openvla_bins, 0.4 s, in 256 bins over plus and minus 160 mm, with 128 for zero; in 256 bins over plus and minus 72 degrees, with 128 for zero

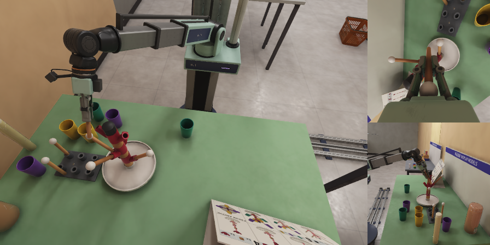R -322 -22 611, -15 90 42, -16 -44 88, 13. Base. Camera 815, 2 -58 -82

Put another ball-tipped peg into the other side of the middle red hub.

186 100 150 119 128 131 0 128 128 128
